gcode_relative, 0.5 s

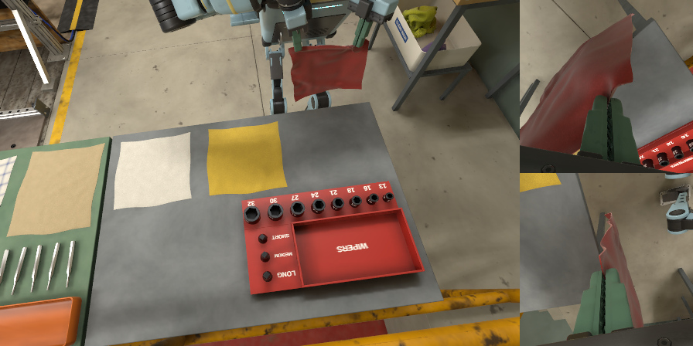R 404 -111 243, 5 18 -98, -100 0 -5, 2. L 403 71 226, 18 -13 -98, 82 57 7, 2. Base. Camera 1029 -267 775, -42 0 -91, 12 99 -6

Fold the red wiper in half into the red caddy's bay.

T1 G91 G1 X1.1 Y-0.5 Z-87.6 A-0.1 B-1.8 C0.0 S0.0
T2 G91 G1 X1.4 Y0.6 Z-86.5 A0.8 B-1.9 C0.0 S0.0
